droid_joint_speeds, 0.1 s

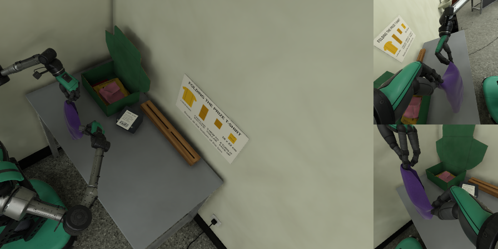R joints 68 58 -73 107 106 -44 17, 449 -54 219, -36 56 -74, 85 53 -1, 0, tips 13 40 125, 21 50 126, 5 49 125, -13 47 122, -28 49 109. L joints 60 35 -35 105 82 -92 -6, 459 81 317, -13 -7 -99, -47 88 0, 0, tips 14 -53 120, 27 -51 125, 3 -56 125, -12 -49 122, -27 -50 109. Torso joints 312. Base. Camera 131 -797 1534, 48 30 -82, 74 -65 19

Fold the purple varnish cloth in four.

[-0.03, -0.02, -0.01, -0.03, 0.00, 0.02, -0.03, 1.00, 0.000, 0.000, 0.000, 0.000, 0.000, 0.000, 0.000, 0.000, 0.000, 0.000, 0.000, 0.000, 0.000, 0.000, 0.000, -0.39, -0.59, 0.62, 0.01, -0.56, -0.57, -0.14, 1.00, 0.000, 0.000, 0.000, 0.000, 0.000, 0.000, 0.000, 0.000, 0.000, 0.000, 0.000, 0.000, 0.000, 0.000, 0.000, 0.013, 0.000, 0.000, 0.00]
